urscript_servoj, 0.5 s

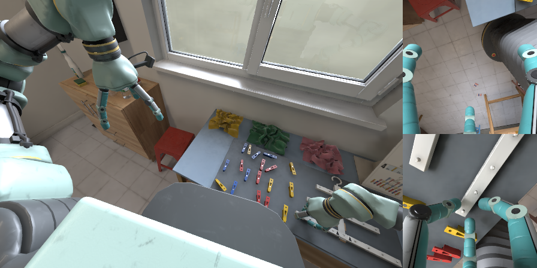R joints 69 73 -108 125 -140 75 51, 310 -358 40, 0 0 -100, -98 20 0, 31, tips 0 -24 147, 20 12 147, -20 12 147. L joints 108 62 -72 125 -120 146 -79, 339 299 419, 0 0 -100, 0 -100 0, 142, tips 0 82 147, 71 -41 147, -71 -41 147. Torso joints 387. Base. Camera 99 21 678, 62 18 -76, 28 -96 0
servoj([1.1978, 1.2687, -1.8804, 2.1806, -2.4514, 1.3044, 0.8879]) # right
rq_move(199) # right
set_thumb([0.000, -0.024, 0.147]) # right
set_index([0.020, 0.012, 0.147]) # right
set_middle([-0.020, 0.012, 0.147]) # right
servoj([1.8865, 1.0895, -1.2585, 2.1842, -2.0999, 2.5410, -1.3740]) # left
rq_move(0) # left
set_thumb([0.000, 0.082, 0.147]) # left
set_index([0.071, -0.041, 0.147]) # left
set_middle([-0.071, -0.041, 0.147]) # left
set_torso([0.387])
set_base([0.000, 0.000, 0.0000])

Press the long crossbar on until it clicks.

servoj([1.2181, 1.4602, -1.8704, 1.9866, -2.1556, 1.2802, 0.4196]) # right
servoj([1.8861, 1.0893, -1.2592, 2.1831, -2.1005, 2.5407, -1.3747]) # left
set_base([0.000, 0.000, 0.0003])
